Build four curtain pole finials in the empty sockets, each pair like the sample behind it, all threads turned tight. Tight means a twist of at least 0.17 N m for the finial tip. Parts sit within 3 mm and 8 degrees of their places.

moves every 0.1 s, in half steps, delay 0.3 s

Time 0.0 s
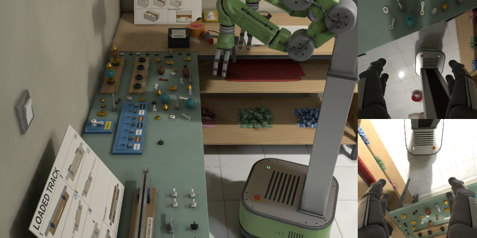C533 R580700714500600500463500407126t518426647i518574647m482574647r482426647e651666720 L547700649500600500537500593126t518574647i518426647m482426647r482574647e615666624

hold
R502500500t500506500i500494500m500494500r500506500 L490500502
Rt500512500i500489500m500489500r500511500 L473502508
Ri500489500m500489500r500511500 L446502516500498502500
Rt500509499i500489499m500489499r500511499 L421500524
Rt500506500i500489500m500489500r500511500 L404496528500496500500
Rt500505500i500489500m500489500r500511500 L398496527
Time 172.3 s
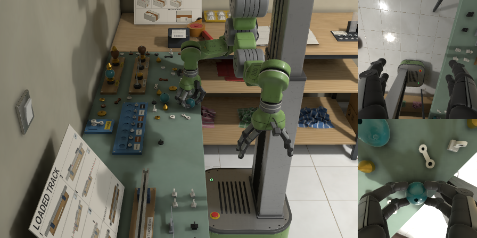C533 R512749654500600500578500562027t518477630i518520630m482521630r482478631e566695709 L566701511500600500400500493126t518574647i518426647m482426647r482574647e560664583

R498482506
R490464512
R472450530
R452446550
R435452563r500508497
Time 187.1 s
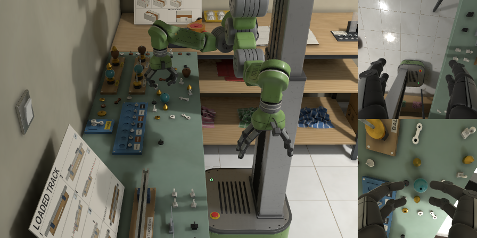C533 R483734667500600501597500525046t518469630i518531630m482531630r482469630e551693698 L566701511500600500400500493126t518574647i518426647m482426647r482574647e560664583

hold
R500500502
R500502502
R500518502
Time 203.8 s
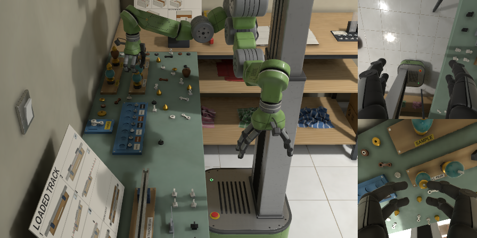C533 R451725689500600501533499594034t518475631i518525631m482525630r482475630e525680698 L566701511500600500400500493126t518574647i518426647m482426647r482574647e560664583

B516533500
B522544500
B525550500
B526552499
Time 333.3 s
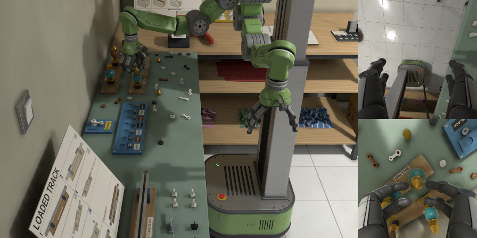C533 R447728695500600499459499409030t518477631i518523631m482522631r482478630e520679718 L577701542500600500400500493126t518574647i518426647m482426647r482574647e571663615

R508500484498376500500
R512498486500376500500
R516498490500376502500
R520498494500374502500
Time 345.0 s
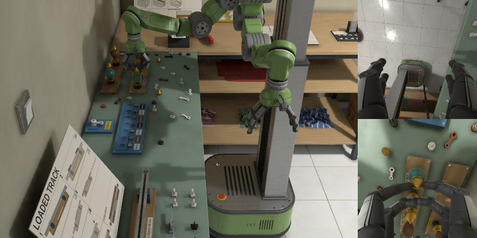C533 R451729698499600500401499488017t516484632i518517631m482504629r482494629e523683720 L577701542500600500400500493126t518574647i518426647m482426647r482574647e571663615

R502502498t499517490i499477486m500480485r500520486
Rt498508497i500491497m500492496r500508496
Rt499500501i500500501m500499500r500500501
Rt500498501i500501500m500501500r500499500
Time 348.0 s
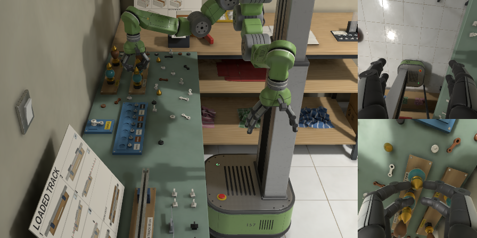C533 R450729697499600500405499468021t518481631i518518631m482512630r482486630e523682719 L577701542500600500400500493126t518574647i518426647m482426647r482574647e571663615

Rm500496500r500505500
Rr500505500
Rt500509496i500489495m500490493r500509494
Rt500517491i500479488m500480484r500519485
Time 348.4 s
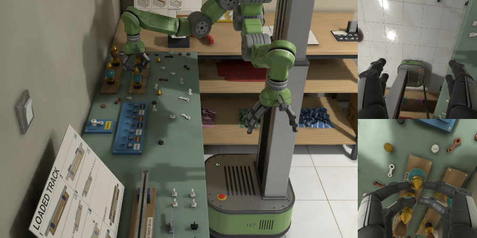C533 R450729697499600500405499468022t518480631i518519630m482506631r482491631e523682719 L577701542500600500400500493126t518574647i518426647m482426647r482574647e571663615

Rt500521487i500472481m500474476r500525477
R502498502500504500500t500519488m500475478r500524479
R506498504500530500500t500520487i500471480m500474478r500525479
R510500504500558500500m500474479
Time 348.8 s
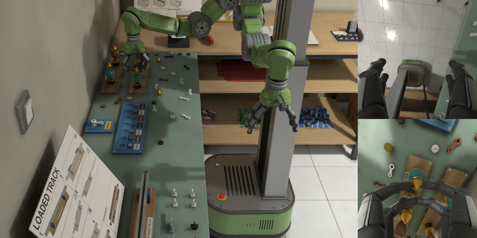C533 R450729697499600500405499468018t518483630i518517630m482505630r482494630e523682719 L577701542500600500400500493126t518574647i518426647m482426647r482574647e571663615

R514500502500572500500t501520487
R514500502500572500500
R510500502500548500500
hold
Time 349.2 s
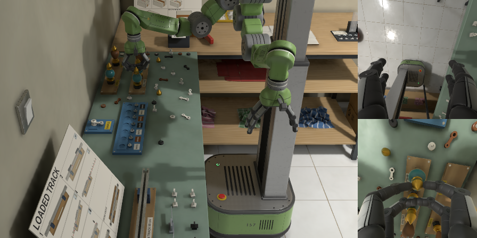C533 R451729698499600500400499494018t516483631i518517630m482504629r482494629e524683719 L577701542500600500400500493126t518574647i518426647m482426647r482574647e571663615

R502502500
hold
Rt501516490i500477486m500479485r500521485
Rt501506497i500491496m500492496r500508496
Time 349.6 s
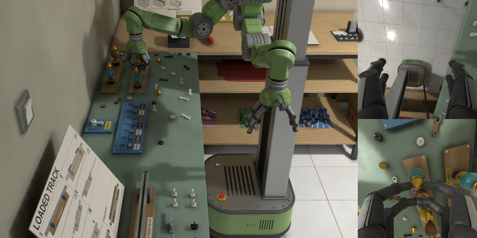C533 R453729698499600500402499521017t517484631i518517630m482504629r482494629e525684720 L577701542500600500400500493126t518574647i518426647m482426647r482574647e571663615

Rt500499500i500500501m500499500r500501500
Rt500498500i500501500m500501500r500499500
Rt500498500i500502500m500502499r500499499
Rt500497500i500503500m500502499r500498499
Rt500495500i500506500m500506499r500493499
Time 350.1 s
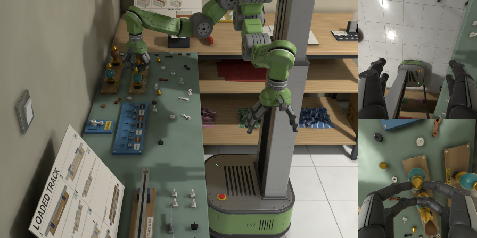C533 R453729698499600500402499521018t517483631i518517630m482505630r482493631e525684719 L577701542500600500400500493126t518574647i518426647m482426647r482574647e571663615

Rt500489500i500513500m500517500r500485500
Rt501492501i500510500m500517501r500485501
Rt501497500i500505500
Rt501502499i500499500m500507501
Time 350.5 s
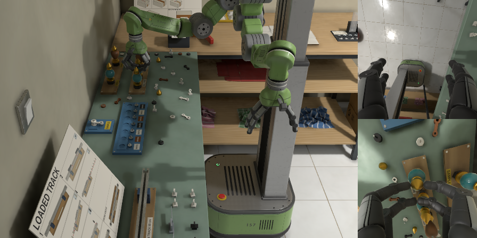C533 R453729698500600500402500521027t517479631i518521630m482509629r482489630e525684719 L577701542500600500400500493126t518574647i518426647m482426647r482574647e571663615

Ri500496500
hold
Rr500499500
hold
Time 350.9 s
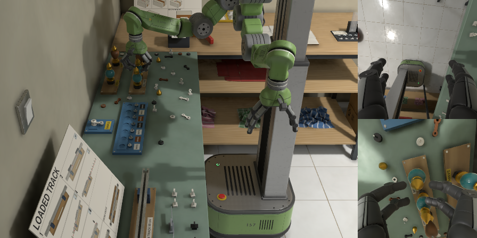C533 R453729698500600500402500521038t518474631i518528630m482524630r482476631e525684719 L577701542500600500400500493126t518574647i518426647m482426647r482574647e571663615

hold
R496498502500470500500t500501500i500499500m500499500r500501500
R492498502500440500500t500504499i500494498m500494498r500506498
R490498502498428500500t500502500i500498500m500498500r500502500
R490498502498432502500t500503499i500495498m500495498r500505498
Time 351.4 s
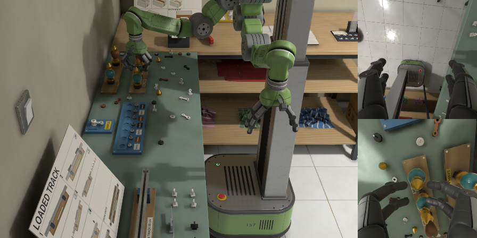C533 R453729698500600500402500520035t518475631i518525630m482525631r482475631e524684719 L577701542500600500400500493126t518574647i518426647m482426647r482574647e571663615

R494500502500456502500t500509496i500487494m500487494r500513494
Rt500503501i500496501m500496501r500504501
R502498500500498500500t500502501i500498502m500497502r500502502
Rt500496502i500504503m500499504r500501504
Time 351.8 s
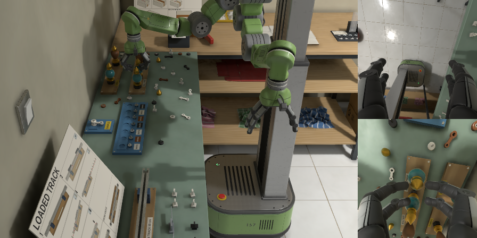C533 R450729698499600499404499472027t518478630i518521629m482521629r482479629e523683719 L577701542500600500400500493126t518574647i518426647m482426647r482574647e571663615

Rm500497501r500503501
Rm500495500r500504500
Rm500495500r500505500
Rm500495500r500505500
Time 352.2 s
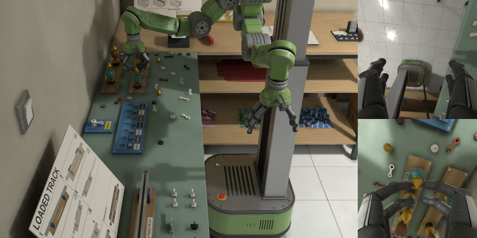C533 R450729697499600500405499469021t518481630i518518630m482516630r482484630e523682719 L577701542500600500400500493126t518574647i518426647m482426647r482574647e571663615

Rm500495500r500505500
Rm500495500r500505500
Rm500495500r500505500
Rt500509497i500491496m500493495r500507495
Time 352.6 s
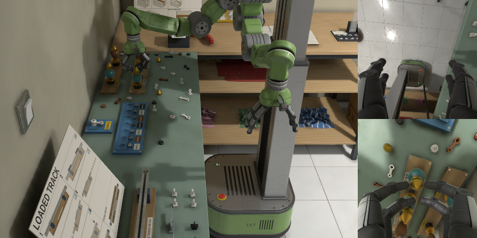C533 R450729697499600500405499469027t518478631i518520631m482509631r482490630e523683719 L577701542500600500400500493126t518574647i518426647m482426647r482574647e571663615

Rt500517492i500480489m500483487r500517487
Rt500507501i500496501m500498500r500502500
Rt500503500i500496499m500495498r500505498
R502500504500504500500t500503499i500495498m500494497r500506497
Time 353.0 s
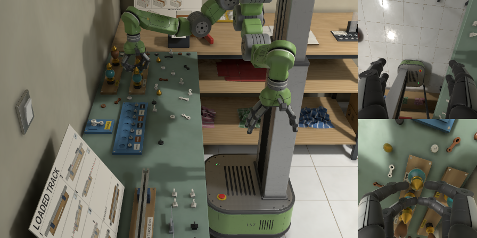C533 R450729697499600500405499469020t518482630i518517629m482506630r482494630e523683719 L577701542500600500400500493126t518574647i518426647m482426647r482574647e571663615

R506502504500530500500i500495497m500495497r500505497
R512500504500558500500m500495497
R514500502500574500500
R514502500500572500500
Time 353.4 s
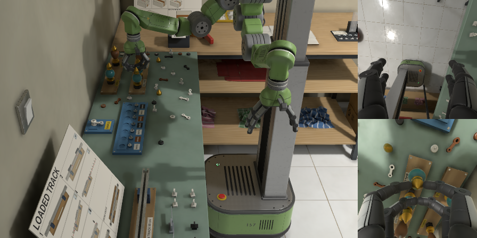C533 R450729698499600500404499472018t518483630i518517630m482506630r482494630e523683719 L577701542500600500400500493126t518574647i518426647m482426647r482574647e571663615

R510502500500546500500t500505499i500494499m500493497r500507497
Ri500493498m500492496r500508496
hold
R502502502t500506497i500491496m500490495r500510495
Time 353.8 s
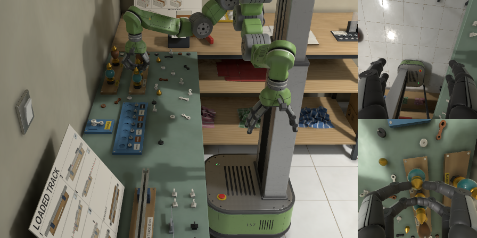C533 R452729698499600500402499520018t518483630i518517629m482506630r482494630e525684720 L577701542500600500400500493126t518574647i518426647m482426647r482574647e571663615

hold
R502502504t500507496i500489495m500489493r500511493
R502502506
R502502508t500508496i500488494m500487492r500513492
R504502508t500507497i500490496m500490494r500510494
Rt500502499i500496499m500496498r500504498
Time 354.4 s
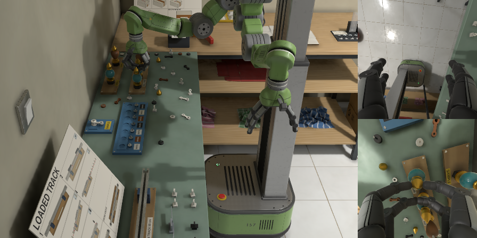C533 R453729698499600500403499523018t518484630i518517630m482505631r482494631e525684720 L577701542500600500400500493126t518574647i518426647m482426647r482574647e571663615

R502502506t500499500i500501500m500501500r500499500
Rt500498500
Rt500498500i500503500m500502500r500498500
Rt500497500i500503500m500502499r500498499
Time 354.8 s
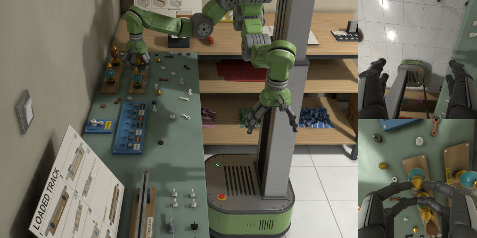C533 R453729698499600500403499523018t518483630i518517630m482506631r482494631e525684720 L577701542500600500400500493126t518574647i518426647m482426647r482574647e571663615

Rt500494500i500506500m500507499r500493499
Rt500490501i500511501m500517500r500483500
Rt500493501i500509500m500516500r500484500
Rt500498500i500505500m500512500
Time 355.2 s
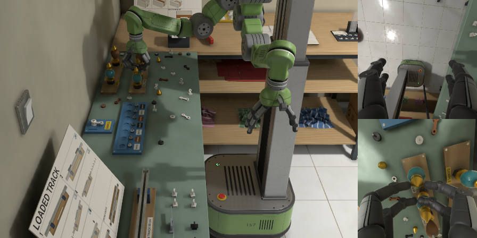C533 R453729699499600500403499523025t518479630i518521630m482509631r482491630e525684720 L577701542500600500400500493126t518574647i518426647m482426647r482574647e571663615

Ri500499500
Ri500497500
Rt500501500i500497500
Ri500498500
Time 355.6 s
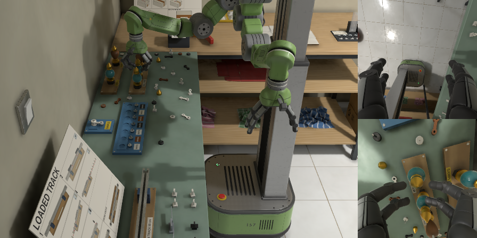C533 R453729699499600500403499523039t518474631i518529630m482524631r482475631e525684720 L577701542500600500400500493126t518574647i518426647m482426647r482574647e571663615

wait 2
R502480500t500501500i500499500m500498500r500502500
R504460500500496500500t500503499i500495498m500495498r500505498
R508454498500482500500t500501499i500498499m500498499r500502499
R512462494500466500500t500501500i500500501m500501500r500499500
